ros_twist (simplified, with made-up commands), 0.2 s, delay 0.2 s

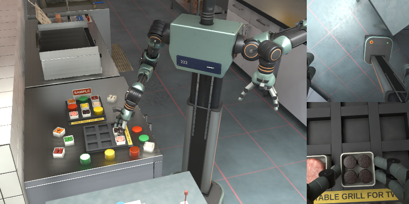R 288 -375 48, 25 -33 -91, -79 -61 1, 47, tips 0 -32 145, 12 31 146, -12 32 146. L 314 327 442, 0 0 -100, 0 -100 0, 126, tips 0 75 145, 12 -74 147, -12 -74 147. Base. Camera 1610 400 1226, -77 -33 -55, -40 91 2

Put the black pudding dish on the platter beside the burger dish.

right_twist: {linear: {x: -0.002, y: -0.001, z: 0.000}, angular: {x: 0.00, y: 0.00, z: 0.00}}
right_gripper: {position: 0.032}
right_thumb: {thumb_x: 0.000, thumb_y: 0.000, thumb_z: 0.000}
right_index: {index_x: 0.000, index_y: 0.000, index_z: 0.000}
right_middle: {middle_x: 0.000, middle_y: 0.000, middle_z: 0.000}
left_twist: {linear: {x: 0.000, y: 0.000, z: 0.000}, angular: {x: 0.00, y: 0.00, z: 0.00}}
left_gripper: {position: 0.126}
left_thumb: {thumb_x: 0.000, thumb_y: 0.000, thumb_z: 0.000}
left_index: {index_x: 0.000, index_y: 0.000, index_z: 0.000}
left_middle: {middle_x: 0.000, middle_y: 0.000, middle_z: 0.000}
cmd_vel: {linear: {x: 0.000, y: 0.000}, angular: {z: 0.00}}
